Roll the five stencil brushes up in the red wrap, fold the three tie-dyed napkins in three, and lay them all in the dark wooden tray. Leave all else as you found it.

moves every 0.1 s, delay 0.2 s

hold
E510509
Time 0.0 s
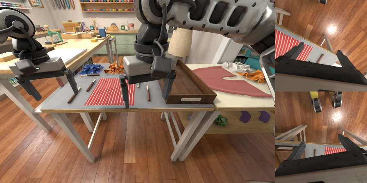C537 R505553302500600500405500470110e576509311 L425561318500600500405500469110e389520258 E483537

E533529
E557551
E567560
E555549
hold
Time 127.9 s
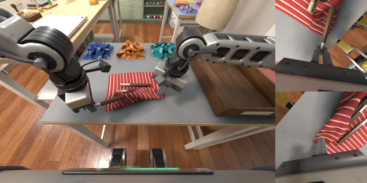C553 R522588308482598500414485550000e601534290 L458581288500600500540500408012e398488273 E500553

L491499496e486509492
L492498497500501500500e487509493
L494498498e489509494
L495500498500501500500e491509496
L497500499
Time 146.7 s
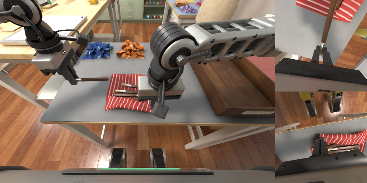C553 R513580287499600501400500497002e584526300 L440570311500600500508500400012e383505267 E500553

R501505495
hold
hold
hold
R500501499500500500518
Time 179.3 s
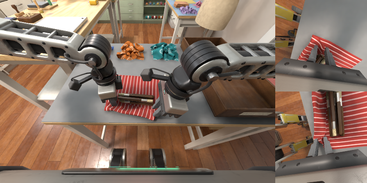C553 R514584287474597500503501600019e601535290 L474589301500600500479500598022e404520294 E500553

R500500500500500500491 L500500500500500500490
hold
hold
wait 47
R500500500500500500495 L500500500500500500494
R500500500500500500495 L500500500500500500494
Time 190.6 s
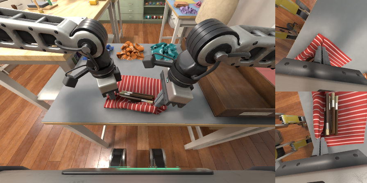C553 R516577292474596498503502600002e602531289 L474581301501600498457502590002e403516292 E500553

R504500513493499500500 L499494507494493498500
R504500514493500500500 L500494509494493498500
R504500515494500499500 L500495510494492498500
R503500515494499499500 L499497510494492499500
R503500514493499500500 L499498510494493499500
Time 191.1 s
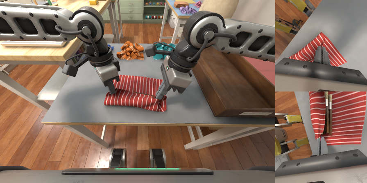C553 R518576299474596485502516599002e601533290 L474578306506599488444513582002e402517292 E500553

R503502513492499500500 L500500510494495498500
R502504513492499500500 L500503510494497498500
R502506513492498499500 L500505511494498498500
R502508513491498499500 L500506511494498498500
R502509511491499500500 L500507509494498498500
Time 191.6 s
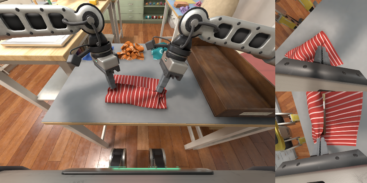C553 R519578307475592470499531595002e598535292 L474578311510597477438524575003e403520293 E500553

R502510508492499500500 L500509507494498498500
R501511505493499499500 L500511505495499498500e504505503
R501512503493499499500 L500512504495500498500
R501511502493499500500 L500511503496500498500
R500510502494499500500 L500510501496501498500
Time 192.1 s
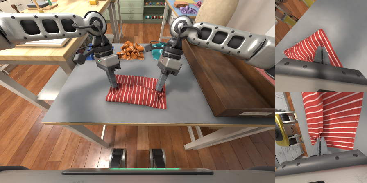C553 R520584311477587455498545589002e593539295 L474583315515593467438535570003e406524295 E500553

R500506501 L500506501
R500502500499500499500 L500502501
hold
R500500500500500500500
R501499500500500500514 L500500500500499500514
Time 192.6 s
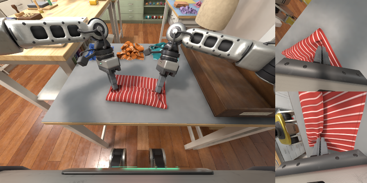C553 R520586311478584450497551586002e590541296 L474586316516592463439539569003e406526296 E500553

R501499501501500500500 L500500500501499500500
R500498502503500500515 L500499500501500500528
R500497502504501499500 L499497502502500501500
R500494503504501498507 L500495503503499502505
R501489505506501497500 L500490506505499503500
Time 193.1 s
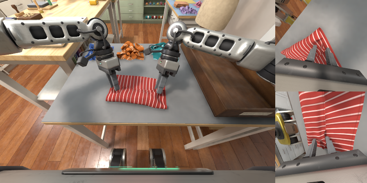C553 R520586312478586453498547588031e591540296 L474586316516592465438537569031e406526295 E500553

R502484508509502496507 L500484509507499504505
R503483511511503495500 L500482512509499504500
R504486512511502494500 L499485514509499504500
R504494513510502494500e500484501 L499493515508500504500
R504501513509502494500e499489501 L499500517507501503500
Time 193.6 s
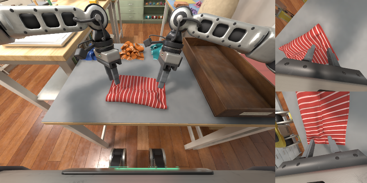C553 R521578317484594469505532595045e592533296 L474578322510597478434523572041e407520295 E500553

R505504514509502495500 L499505519507501503500
R505505514510502495500 L499506519507500503500
R505507514510502495500 L500507518507500502500
R504507513509502495500 L500507518507501502500
R504505511509502495500 L499506515507501503500
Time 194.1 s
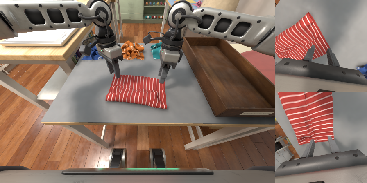C553 R524580324493599488511513599045e591529297 L473580331504600492434509575041e411519297 E500553

R503504508509501495500 L500504511506501503500
R501502504506500497500 L500501506504501501500
R500501501 L500500502
hold
hold
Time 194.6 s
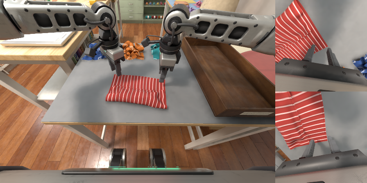C553 R525581328500600500513500599045e591528297 L473582337501600500435501576041e412519298 E500553

hold
R502499500500500505500 L504501497500494501512
R503498500500500511500 L509501495500488501525
R505498501500501513500 L513500493500486500500
R505497501500500512500 L515501492500486500512
R505497500500500512500 L516501491500486500500
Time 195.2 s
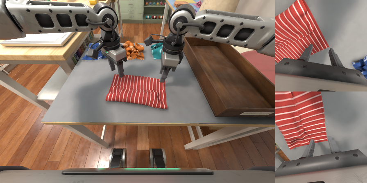C553 R526581328489599500513501599045e597530293 L476582335500600500427500568066e414518299 E500553

R506497501500500513500 L517501491500486500513
R506497501500500513500 L517501491500487500500
R505497501500500512500 L517502491500487500500
R504498501500500512500 L517503491499486500500
R503499501500500512500 L517505492499486500504
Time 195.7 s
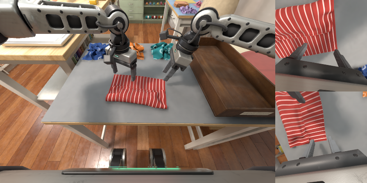C553 R529579329466594500513505599045e607534285 L485582330500600500411500546091e420518301 E500553

R502500500500500507500 L517506493500486500500
R500500500 L516507492500486500500e512498503
L513508492500487500500
L510508493500488500500
L506508492500492500500
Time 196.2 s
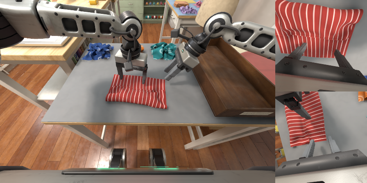C553 R530579329454589500512506599045e610536281 L494586326500600499402500521095e428518303 E500553

L502507492
L500504491
L500501491
L499500491
L499500491
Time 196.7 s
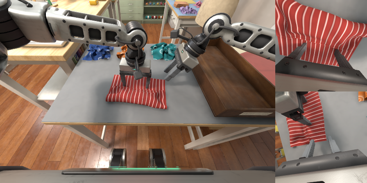C553 R530579329454589500512506599045e610537281 L496589321500600500401500511095e428519303 E500553

L499500491
L499500491
L498500491
L499500492
L499500494
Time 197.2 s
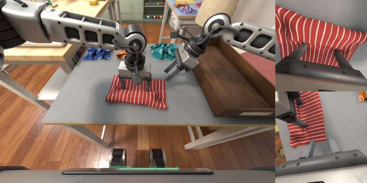C553 R530579329454589500512506599045e610537281 L496589316500600500401500511095e427518303 E500553

L499500495
hold
L500500499
hold
hold
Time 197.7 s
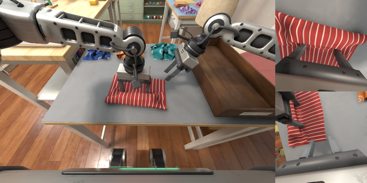C553 R530579329454589500512506599045e610537281 L495589313500600500401500511095e426518303 E500553

hold
R500500500499501499500 L500494502500502500497
R500500500499501498500 L500489504500503500494
R499501499500500497500 L500488506500503499500
R499501499500500497497 L499489508500505499491
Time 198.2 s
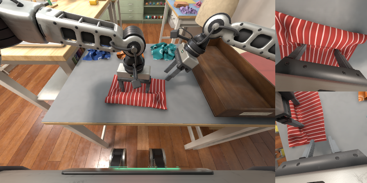C553 R530579329455589500513507599045e609536282 L495588314500600500401500513089e426517303 E500553

R499500500500501497500 L496493510500510500500
R500500500500501497500 L493497512500515500490
R499501499499500497500 L488499514500517500500
R499502499499500496500 L484499516501518500490
R499502499500501493500 L481499518501518500500
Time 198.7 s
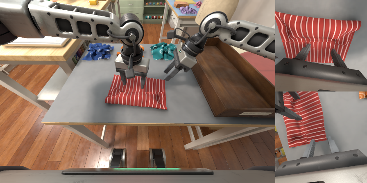C553 R530580329460592500514506599042e608535284 L493584319500600500405500532070e423517302 E500553

R498503498500501489500 L479499519500518500489
R497504498500500488500 L479499518500518500500
R496506498500500488500 L479500517500518500490
R497507497500501487500 L482500514500518501500e491498496
R497507497500501487500 L485500512500517501500
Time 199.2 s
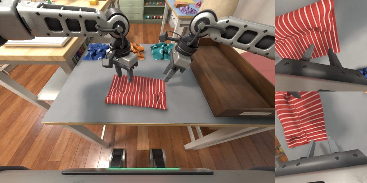C553 R529582328476597500515504599042e602533289 L482583329501600500422501562039e416519300 E500553

R497507498500500488500 L489502510500510500500
R498508498500500489500 L491507507500503500500
R498509499500501493500 L493510506
R499510499 L494512505
R500510499 L495512504
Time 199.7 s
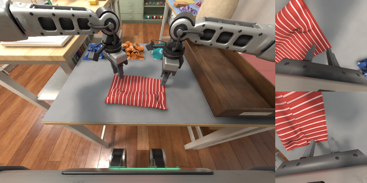C553 R527586326498600500517500599042e593531296 L475585335500600500435500576039e413520299 E500553

R500508499 L496509503
L498505501
R500501500
hold
hold
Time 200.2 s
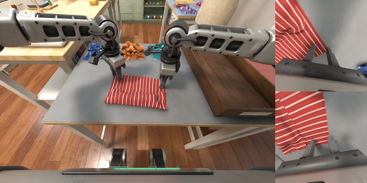C553 R527590326499600500518500598042e593533296 L473590336500600500435500576039e413522299 E500553

R500501500
R500502500 L500502500
R500502500500500500497 L500503500
L500504500
R500503500500500500490 L500504500500500500490
L500504500500500500490
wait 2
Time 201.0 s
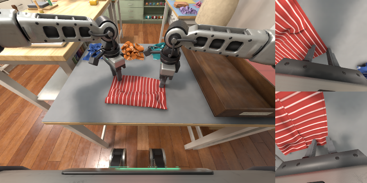C553 R527590326499600500518500598032e593533296 L473590336500600500435500576029e413523299 E500553

R500503500499500500492 L500503501500500500495
hold
hold
hold
R500503500500499500493 L499504500500500500492
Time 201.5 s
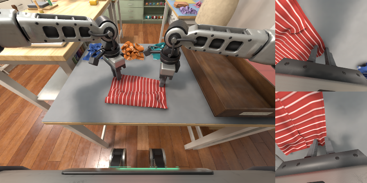C553 R527590326499600500518500598024e593533296 L473590336500600500435500576025e413523299 E500553

hold
hold
L499503500
R500503500500500500493 L499504500499500501493
hold
L499503500500500500500
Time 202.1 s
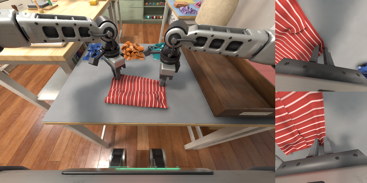C553 R527590326499600500517500599011e593533296 L473590336501600500435500576011e413523299 E500553

hold
R500504500499500500495 L499504500500500500495
R500503500499500500495 L499504500500500501495
R500503500500500500495
hold
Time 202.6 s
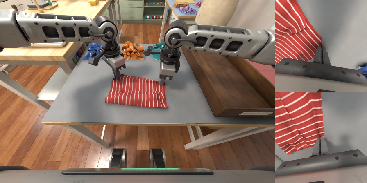C553 R527590326499600500517500599003e593533296 L473590336501600501435500576003e412523299 E500553

L499504501499500500500
hold
hold
hold
hold
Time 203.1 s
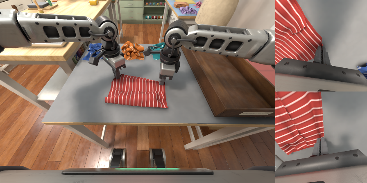C553 R527590326499600500517500599002e593533296 L473590336500600500435500576003e413523299 E500553

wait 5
R501504500
hold
R500503500
hold
hold
hold
L499503500
hold
L499504501
hold
hold
R501504500
hold
R500503500
hold
hold
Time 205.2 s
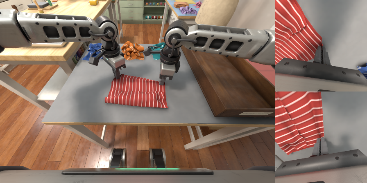C553 R527590326499600500517500599002e593533296 L473590336500600500435500576003e413523299 E500553

hold
hold
hold
R501504500
hold
R500503500
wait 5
R501504500
hold
R500503500
hold
hold
hold
hold
R501504500
hold
hold
R500503500
hold
hold
R500499499 L499499499500499500500
R501494498499500499500 L499493498500497501500
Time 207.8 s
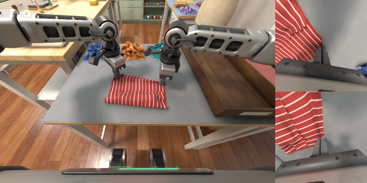C553 R527590326499600500517500599002e593533296 L473590336500600500435500576003e413523299 E500553

R501488497 L499487497501497501500
R500485496 L500484495501497500500
R500486495500500499500 L499484495500497500500
R500487494 L499485494500497501500
R501488493502500499500 L500485492502497501500
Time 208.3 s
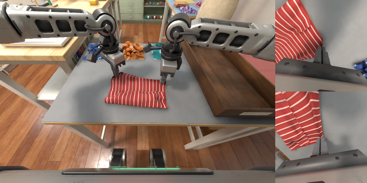C553 R527584324500600500517500599002e593530296 L473583334500600500431500573003e411519298 E500553

R501489491503500500500 L500485489504497500500
R500489488503499500500 L499486486504497500500
R499490486503499500500 L499487484504496500500
R499492486504500500500 L500491483504497500500
R499495485504499499500 L500494482504497500500
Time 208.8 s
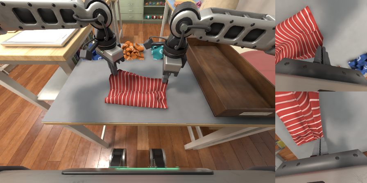C553 R527577318500600505516495599002e595527294 L473575327500600507427495568003e407515294 E500553

R499498485504499499500 L500497481505498500500
R499499484504499500500 L500499482505500500500
R499500484504499500500 L500501481505500500500e495494495
R499500484504499500500 L499501481505500500500
R499501483504499500500 L499501481505500500500
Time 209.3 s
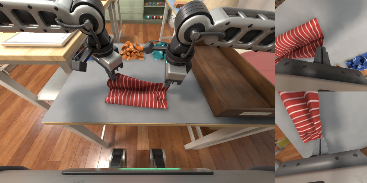C553 R526576310500599513515487598002e597526293 L473574317500599516425489565003e403512291 E500553

R498501484504499500500 L500502482504500500500
R499502485504500500500 L500503483504500500500
R499503486503500500500 L499505484504500500500
R499506486503499500500 L499507484503500500500
R499508487503499499500 L499509485503500500500
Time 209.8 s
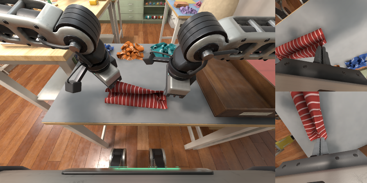C553 R526577301500598521514479597002e598526292 L473575307500597525425483564003e402511290 E500553

R499508488503499499500 L500510487504500500500
R499508489502499500500 L500510488503500500500
R500508491502499500500 L499510489502500500500
R500507492 L499509490503500500500
R499506494501499500500e497501502 L499508492
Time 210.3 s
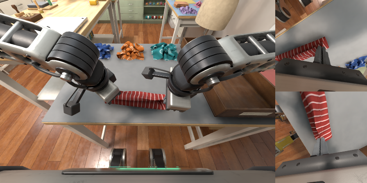C553 R525581295500597526512474596002e596528294 L472580300500595531425479563003e402513291 E500553

R499505495e497499501 L500506494502500500500
R500503498501499500500 L500504496e503499500
Le502497500
R500499500
hold
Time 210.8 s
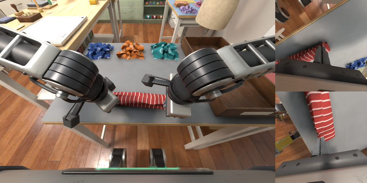C553 R525583293500596527510473596002e595527294 L472583297500594534425477562003e404513292 E500553

hold
hold
R500501498498500500500 L500501498498500500500
R500503495495500500500 L500503496496500500500
R500505493494500500500 L500505494496500500500
R500505494495499500500 L500506493496500501500
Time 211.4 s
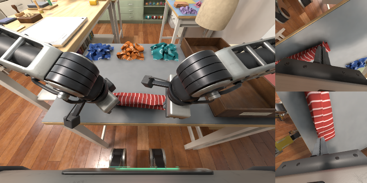C553 R525584292500597525510475596002e595528294 L472584296500595532425478563003e404514292 E500553

R500506494496499500500 L500506494496501501500
R500507495496500500500 L500506496496501500500
R500506497496500500500 L500507496496500500500
R500505498497500500500 L500506497497499500500
R500503498 L500503499498500500500
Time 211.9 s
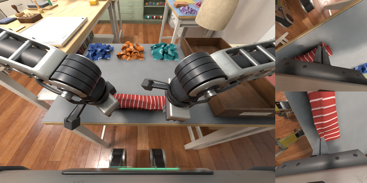C553 R525587289500599516510484598002e596530294 L472587294499597525426483565003e404516293 E500553

hold
hold
hold
R500501499498500499512 L500499499499500500512
R500500497497500499524 L500498498498499499524
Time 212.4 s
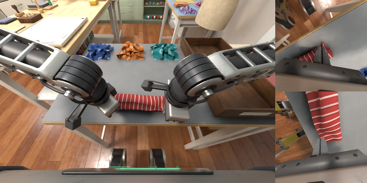C553 R525588288500599514510486598002e596531294 L472588293499597522426485565003e404516293 E500553

R500499496497500500500 L500498496498499499500
R500497495498500500505 L500497494498499500504
R500490495497500500500 L499491494496497500500
R500483496496500500505 L497485494495495499504
R500480497495500500500 L495481496495494499500
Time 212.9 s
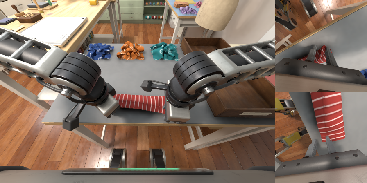C553 R525586286501600509510491599031e596530294 L472586290500598518424488564031e403515292 E500553

R499481498495500500508 L494480497494493499500
R496486501496500500500 L492484501495489499500
R492491504496500500508 L489489504497485499505
R486494507496500500500 L486491508498483498500
R482495511497500500508 L483491512498482498503
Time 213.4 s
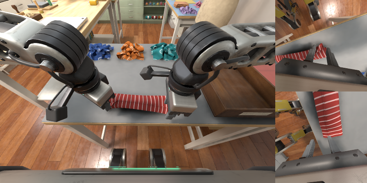C553 R523577286500600500510500600052e594526294 L468576290500600509413495549040e396512286 E500553

R478496513497500500500 L480492515498482499500
R476496515496500500508 L479493516498483499500e486499483
R474497515496500500500 L479494516497483499500
R474497515497500500508 L479494517498483500505
R476497514497500500500 L480495516498483500500
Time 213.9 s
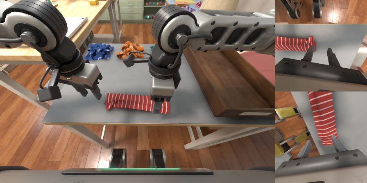C553 R511574293501600493510507599068e582525301 L457572298501600505401500517043e387513277 E500553

R478498513496500500508 L482496515498483500503
R482499511496500501500 L486497512498483500500
R487499508497500501500 L490497508498484500500
R493499504 L494498504499490500500
hold
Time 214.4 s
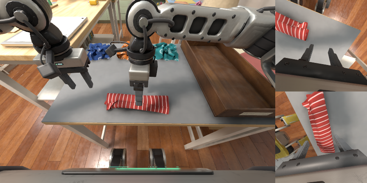C553 R500573299500599486510514599084e571526304 L448570305500600500401500484051e384514273 E500553

R500500500500500500500
hold
R499500500500501500479 L500500501
R491501499501504499500 L495499502
R481502499503507499476 L489498503
R473503498504509499500 L484498504
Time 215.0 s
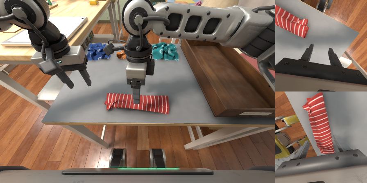C553 R498573300500599486511514598063e569526305 L447569306500600500402500482051e383514272 E500553

R469503497503509499479 L481498505
R467504497503509499500 L479497505
R468505497503509500479 L479497506
R471505497503509500500 L480497506
R475506496503509500500 L482498505499501501500
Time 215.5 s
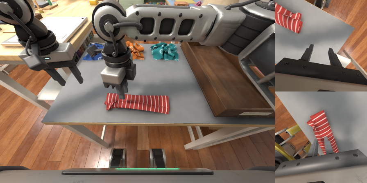C553 R482575298501600492528508596006e553524306 L438568308500600500402500482051e379517265 E500553

R479509496504509500500 L485498504
R483512496504509500500 L489499503
R487513496503509500500 L494499501
R491514497503508500500 L498500500
R496514498502505501500
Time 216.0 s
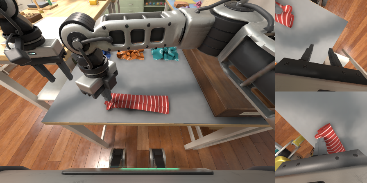C553 R470580296501600498544502590000e541525305 L429567310500600499402500483051e377518262 E500553

R500513499500502501500
R502511499
R502508499
R505504499
R509501499
